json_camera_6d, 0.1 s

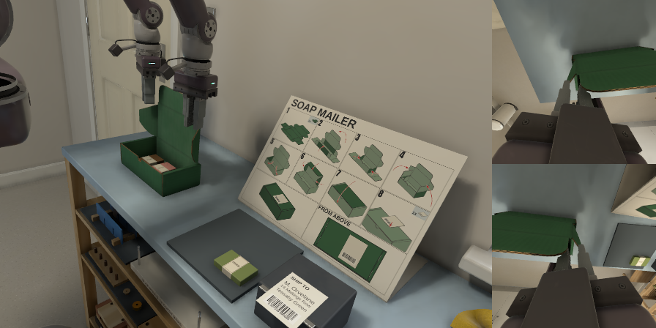R -130 -103 857, -12 89 43, 87 30 -39, 18. L -280 -189 994, -11 90 43, 43 43 -80, 17. Base. Camera 479, 11 -89 -43
{"right": {"position": [-0.130, -0.103, 0.857], "rotation": [0.484, -0.332, 0.810, 0.868, 0.304, -0.393], "gripper": 0.018}, "left": {"position": [-0.280, -0.189, 0.994], "rotation": [0.897, -0.092, 0.433, 0.428, 0.430, -0.795], "gripper": 0.017}, "base": [0.000, 0.000, 0.000]}

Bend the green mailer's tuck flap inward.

{"right": {"position": [-0.120, -0.125, 0.840], "rotation": [0.507, -0.332, 0.795, 0.844, 0.379, -0.380], "gripper": 0.058}, "left": {"position": [-0.282, -0.217, 0.988], "rotation": [0.887, -0.111, 0.449, 0.457, 0.359, -0.814], "gripper": 0.057}, "base": [0.000, 0.000, 0.000]}
